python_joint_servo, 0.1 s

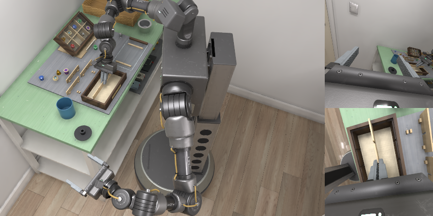R joints 76 36 -89 125 -68 -20 -77, 436 -120 76, 14 37 -92, 93 -37 0, 3. L joints -17 42 59 123 -64 17 -111, 419 472 285, 85 -52 -7, -52 -85 7, 110. Torso joints 752. Base. Camera 145 936 1401, -2 -56 -83, -100 -3 4
right.servo_j([1.333, 0.631, -1.550, 2.179, -1.180, -0.344, -1.335])
right.gripper.move(0.003)
left.servo_j([-0.292, 0.726, 1.036, 2.146, -1.113, 0.301, -1.937])
left.gripper.move(0.110)
torso.move(0.752)
base.move(0.000, 0.000, 0.000)

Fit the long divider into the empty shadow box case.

right.servo_j([1.333, 0.632, -1.550, 2.186, -1.181, -0.347, -1.330])
right.gripper.move(0.000)
